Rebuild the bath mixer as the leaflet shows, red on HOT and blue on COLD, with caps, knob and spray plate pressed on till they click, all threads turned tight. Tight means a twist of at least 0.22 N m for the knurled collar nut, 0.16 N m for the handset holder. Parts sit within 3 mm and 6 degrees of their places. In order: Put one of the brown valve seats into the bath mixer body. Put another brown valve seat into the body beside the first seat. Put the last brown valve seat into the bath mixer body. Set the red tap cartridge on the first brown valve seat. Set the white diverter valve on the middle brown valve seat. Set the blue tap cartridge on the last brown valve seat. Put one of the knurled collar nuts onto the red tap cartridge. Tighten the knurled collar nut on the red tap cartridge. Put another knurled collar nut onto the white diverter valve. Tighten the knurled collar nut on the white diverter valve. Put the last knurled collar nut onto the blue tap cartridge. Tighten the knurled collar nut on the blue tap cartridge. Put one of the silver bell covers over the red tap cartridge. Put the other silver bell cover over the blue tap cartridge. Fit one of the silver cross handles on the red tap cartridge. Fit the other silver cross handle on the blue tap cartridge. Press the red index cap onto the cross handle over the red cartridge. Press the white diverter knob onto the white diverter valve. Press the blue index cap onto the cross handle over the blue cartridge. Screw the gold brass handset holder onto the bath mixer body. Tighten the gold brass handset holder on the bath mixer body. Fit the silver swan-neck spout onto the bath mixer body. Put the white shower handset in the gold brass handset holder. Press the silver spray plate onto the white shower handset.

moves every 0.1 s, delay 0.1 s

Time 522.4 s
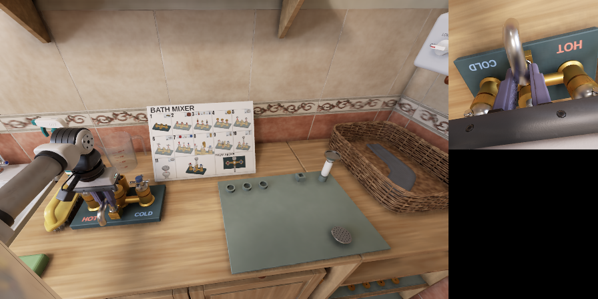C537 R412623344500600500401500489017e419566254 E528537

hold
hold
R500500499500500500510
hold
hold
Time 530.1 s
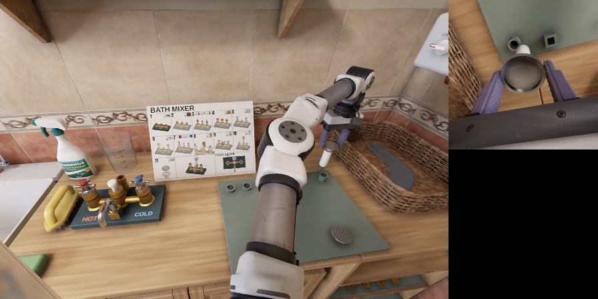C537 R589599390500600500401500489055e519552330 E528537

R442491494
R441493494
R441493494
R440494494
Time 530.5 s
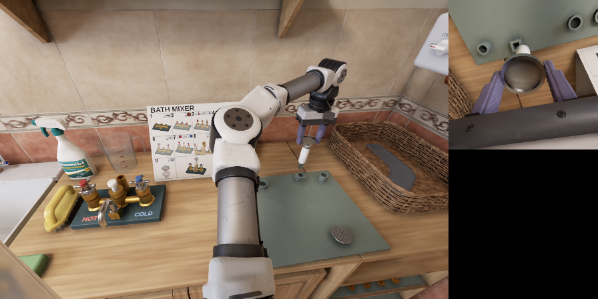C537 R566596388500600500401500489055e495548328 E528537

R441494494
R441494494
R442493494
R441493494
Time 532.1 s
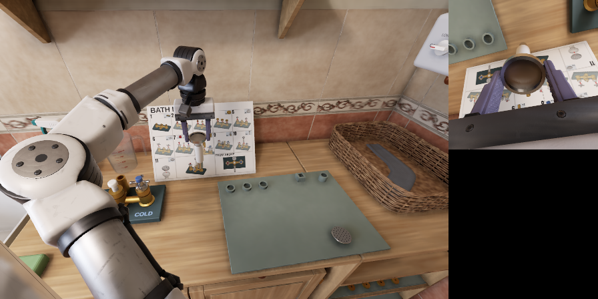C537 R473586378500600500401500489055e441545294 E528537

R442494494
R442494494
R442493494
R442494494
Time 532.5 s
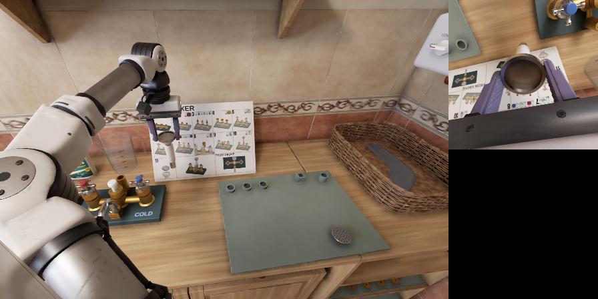C537 R449584376501600500401501489055e436546288 E528537

R442494494
R442496494
R443498494
R445505495
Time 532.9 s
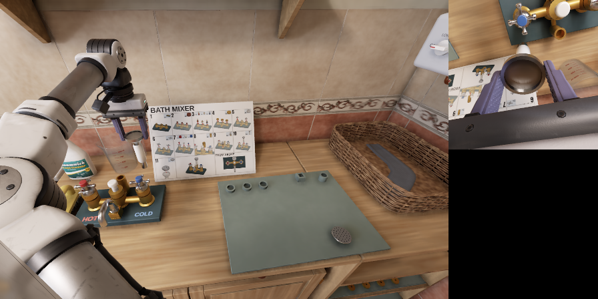C537 R423582374501600500401501489055e435547287 E528537

R451513495
R467520497
R484522498500500501500
R496515500
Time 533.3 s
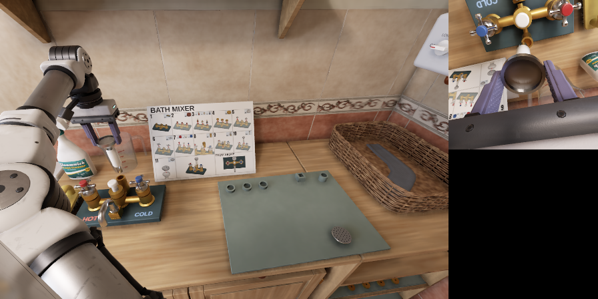C537 R409589372500600500401500489055e434552288 E528537

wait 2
R500499500
hold
R500501500
R500503500
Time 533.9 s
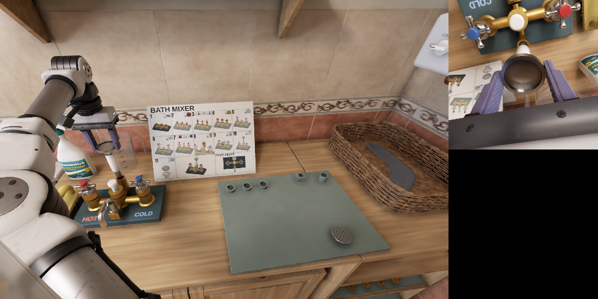C537 R409591372500600500401500489055e433552287 E528537

R500505501
R500505501
R501506501
R500506500
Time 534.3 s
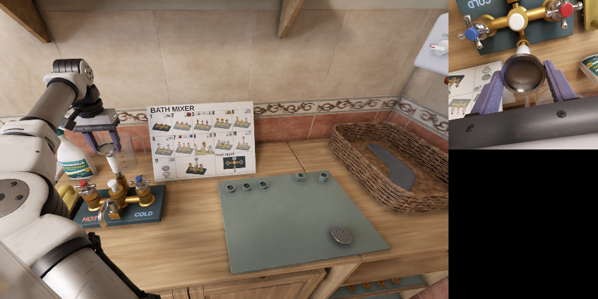C537 R409593373500600500401500489055e433553287 E528537

R500506500
R500505499
R501506500
R500506500
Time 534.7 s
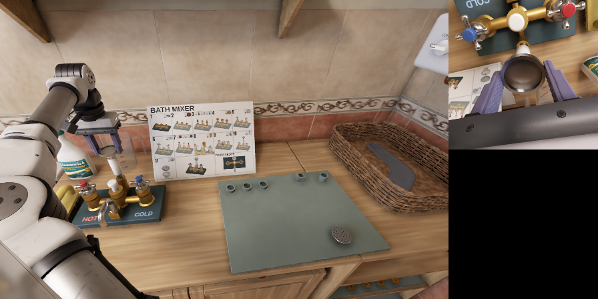C537 R409595372500600500401500489055e432555287 E528537

R500506500
R500505500
R500505500
R500505500
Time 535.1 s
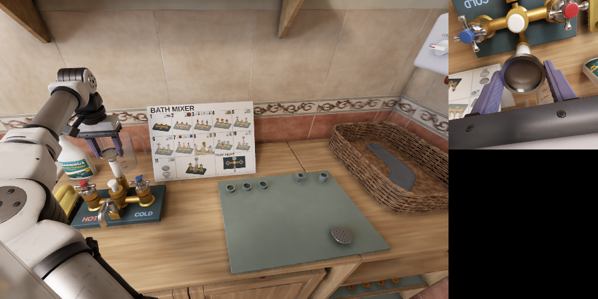C537 R409598372500600500401500489055e431556286 E528537

R500506500
hold
hold
hold
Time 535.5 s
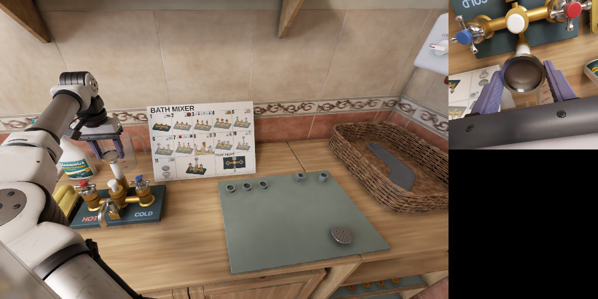C537 R409599373500600500401500489055e431557286 E528537

R500500499500500500510
hold
hold
R500500500
hold
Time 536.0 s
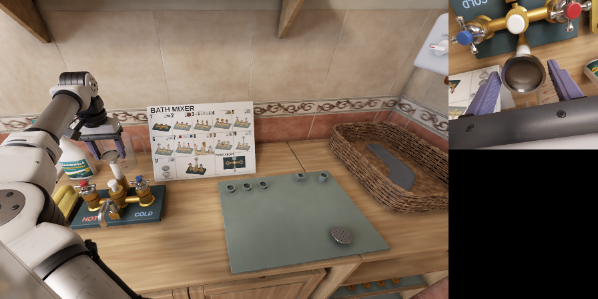C537 R409600372500600500401500489065e431557286 E528537

hold
R503488499
R509477498500500500507
R527474494
R544481490
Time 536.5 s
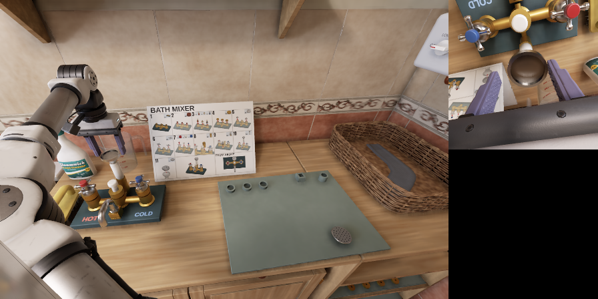C537 R413593371500600500401500489065e431553285 E528537

R555493487
R559502487
R560511486
R560513486
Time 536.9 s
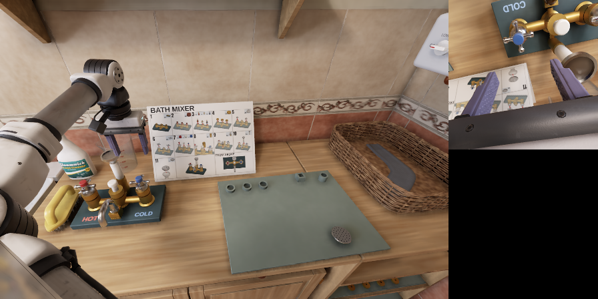C537 R436592366499600500401499489072e429550277 E528537

R559515486
R560515487
R559516487
R559515486
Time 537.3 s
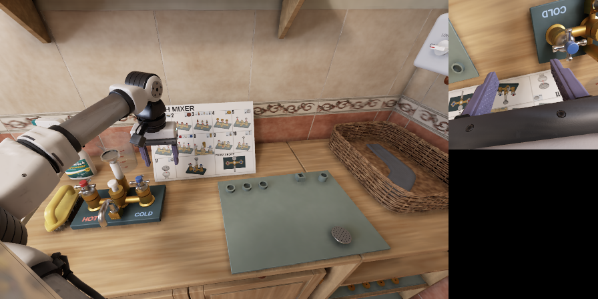C537 R459598361499600500401499489072e428550276 E528537

R559515486
R559515486
R559515487
R559515487500500499500
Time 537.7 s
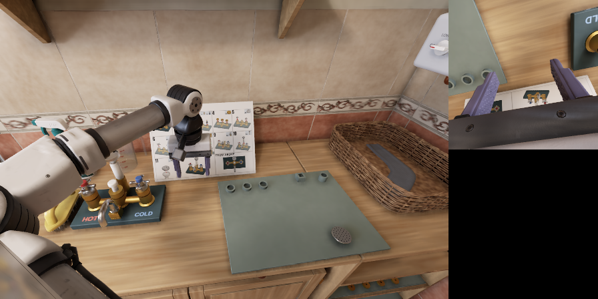C537 R485605354499600500401499489072e431549281 E528537

R559515486
R558515486
R558514486
R559514487e520504532
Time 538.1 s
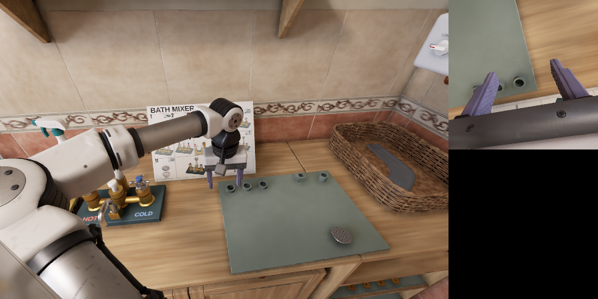C537 R506610349500600500401500489072e437548291 E528537

R559515486e520518537
R558516486e525519539
R558515486e530511537
R558514486
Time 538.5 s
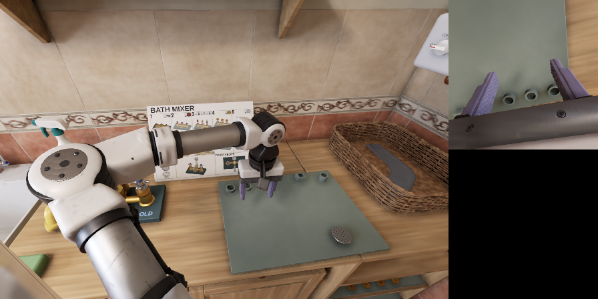C537 R529617344500600500401500489072e447553306 E528537

R559514486
R559515486
R559515487
R558515486
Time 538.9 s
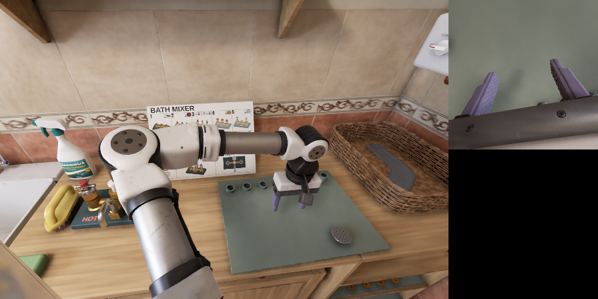C537 R555623338499600500401499489072e465553319 E528537

R558515486
R558515486
R558515486
R556515487
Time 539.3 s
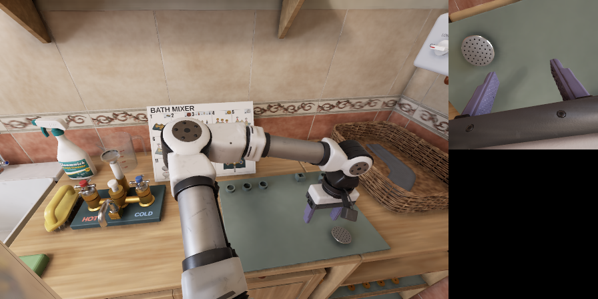C537 R575628333499600500401499489072e486555329 E528537

R544515490
R530514493
R515509496
hold
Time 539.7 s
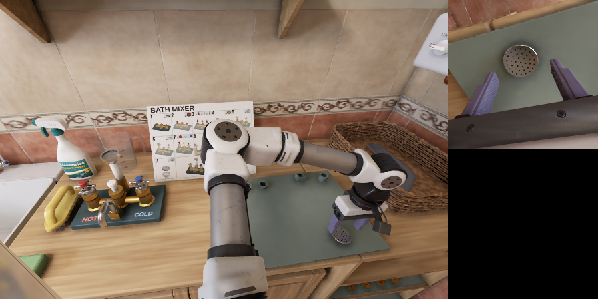C537 R589634329499600500401499489072e500558332 E528537

hold
hold
hold
R499510501
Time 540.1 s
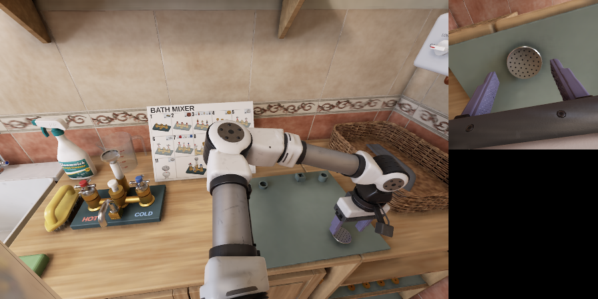C537 R589634330500600500401500489072e500559332 E528537

R498519502
R499522501
R500517501
R500510500e500510502
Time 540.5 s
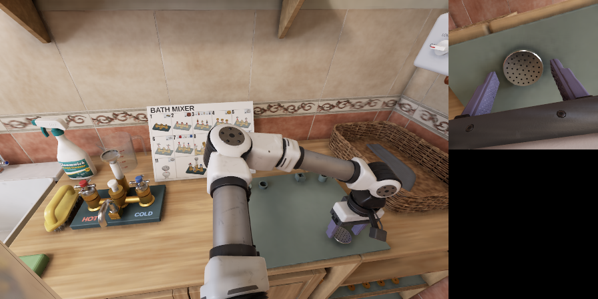C537 R589642330500600500401500489072e501562332 E528537

Re499506501
hold
R500500500500500500460
R500500500500500500460
R500500500500500500460
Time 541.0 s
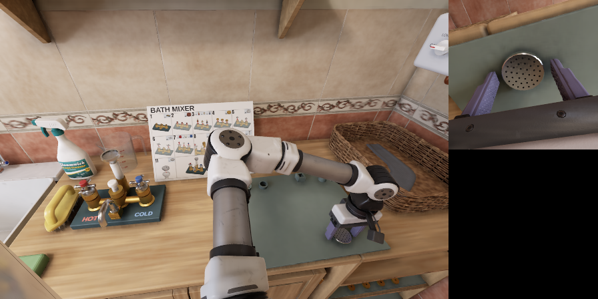C537 R589642330500600500401500489072e500564333 E528537

hold
R500500500500500500460
R500500500500500500490
R500500500500500500490
R500500500500500500490
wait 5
R497490501
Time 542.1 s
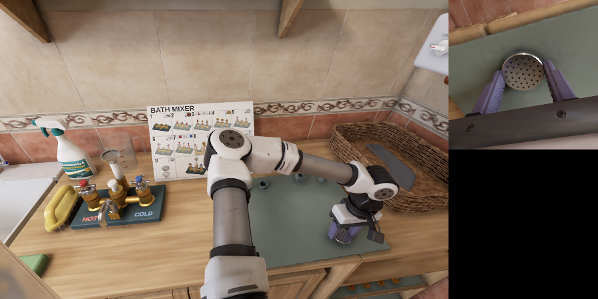C537 R589642330500600500401500489054e500564333 E528537

R491479502
R475473506
R459475509
R449479512
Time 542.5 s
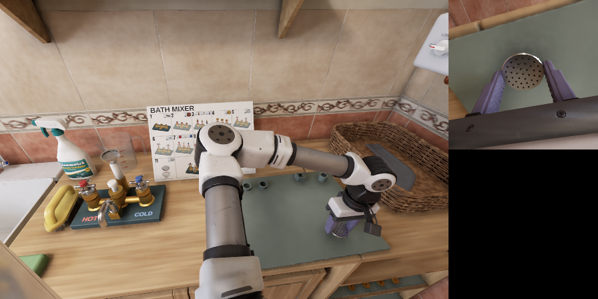C537 R580633332500600500401500489054e491558330 E528537

R446483513
R445485513
R445485513
R445485513
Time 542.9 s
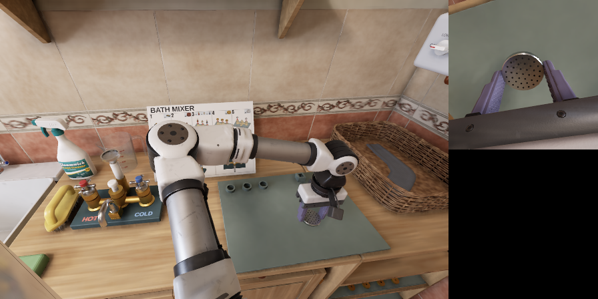C537 R558627337500600500401500489054e470554322 E528537

R445485513
R445485513e455499470
R445485513
R445485513
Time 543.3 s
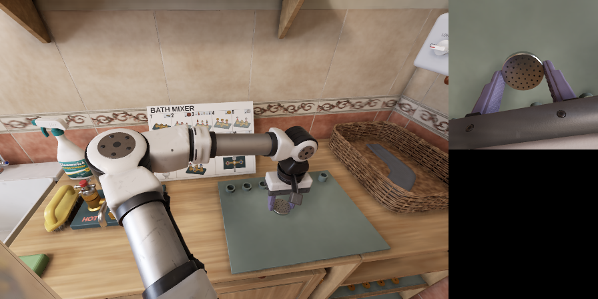C537 R534620343500600500401500489054e452553310 E528537

R445485513
R445485513
R445485513
R445485513
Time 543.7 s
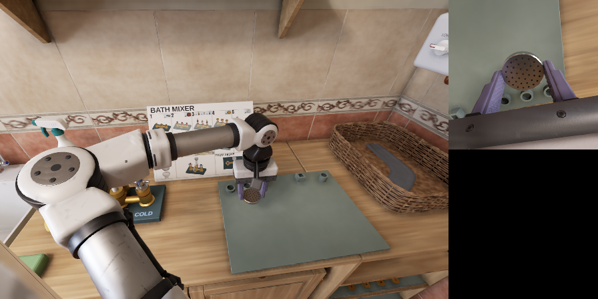C537 R514615348500600500401500489054e439552297 E528537

R445485513
R445485513
R445485513
R445485513
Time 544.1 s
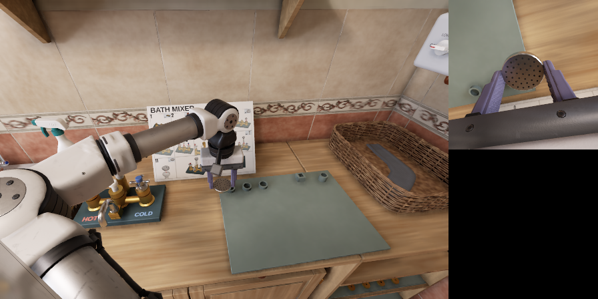C537 R492609353500600500401500489054e432552285 E528537

R445485513
R445485513
R445485513
R445485513
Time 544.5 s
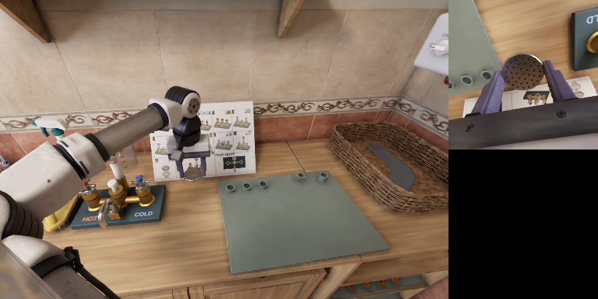C537 R470602358501600500401501489054e428552278 E528537

R445485513
R445485513
R445486512
R446486512
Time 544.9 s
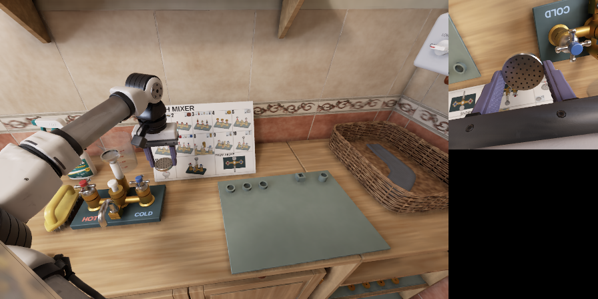C537 R448596363501600500401501489054e427552276 E528537

R446485513
R446484513
R445485513
R445487513
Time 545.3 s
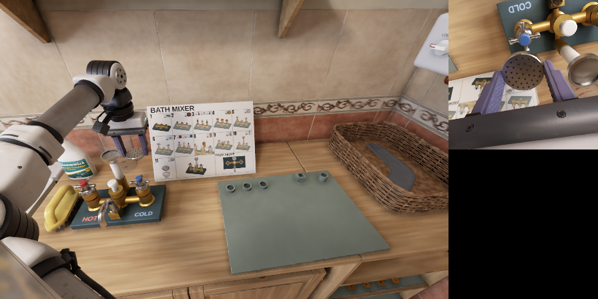C537 R427590368501600500401501489054e429552280 E528537

R448491513
R460500510
R474508507
R487508504
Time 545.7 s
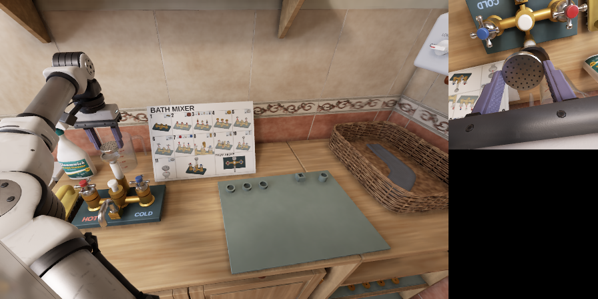C537 R409590372501600500401501489054e433553287 E528537

R495503502500500501500
hold
R501500500
hold
